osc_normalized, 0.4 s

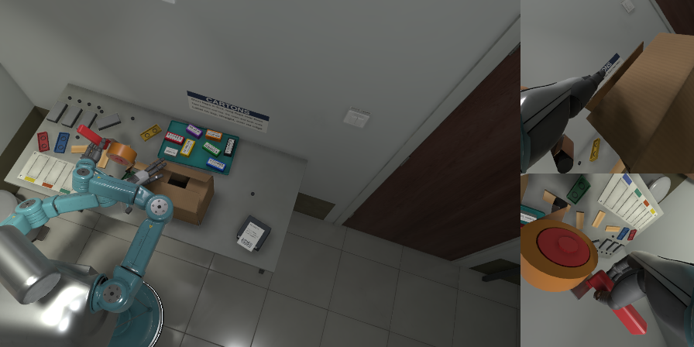R 602 -6 412, 99 -16 -3, 8 67 -74, 15, tips 20 32 124, 21 64 126, 5 60 125. L 547 -184 221, 36 -24 -90, -74 51 -44, 30, tips 55 -104 74, 27 -144 97, 4 -154 102. Base. Camera -32 -604 1758, 41 -2 -91, 13 -99 8

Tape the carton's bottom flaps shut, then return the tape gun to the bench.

[0.020, 0.023, -0.053, -0.074, 0.027, -0.017, 0.99, -0.006, 0.001, 0.000, 0.000, 0.000, 0.000, 0.000, 0.000, 0.000, 0.000, 0.000, 0.000, 0.000, 0.000, 0.000, 0.37, 0.000, 0.000, 0.000, 0.000, 0.000, 0.000, 0.000, 0.000, 0.000, 0.000, 0.000, 0.000]
